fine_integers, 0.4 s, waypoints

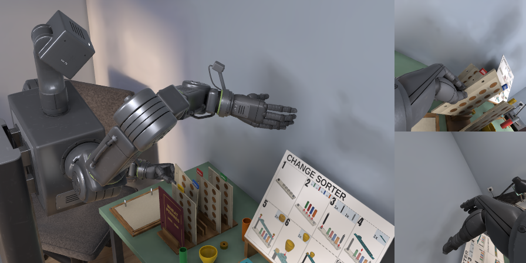R 508 -284 1395, 96 9 -27, 11 -99 5, 81, tips 13 -10 103, 18 89 104, 3 90 105, -11 90 102, -24 88 86. L 447 180 870, 12 -99 -7, -99 -12 0, 0, tips 12 -31 104, 18 -42 105, 3 -43 104, -8 -34 50, -18 -33 45. Base. Camera -261 -1368 2208, 38 74 -56, 89 -46 -2
50844,-28418,139458,-24801,-1764,-18777,8060,1253,-1036,10329,1775,8898,10427,330,8962,10528,-1055,8989,10218,-2364,8785,8576,44738,17975,86957,13535,-12014,12584,0,1191,-3082,10442,1841,-4160,10525,338,-4256,10444,-788,-3398,4981,-1763,-3328,4531,0,0,0

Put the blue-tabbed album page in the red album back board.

50849,-28360,139468,-24808,-1768,-18781,8060,1252,-1034,10330,1776,8898,10428,330,8961,10529,-1056,8989,10218,-2364,8785,8576,42836,26700,88914,13948,-11023,11698,0,1561,-5171,9549,1686,-3275,10134,399,-3513,10061,-839,-3450,4823,-1741,-3373,4375,-13,6,0
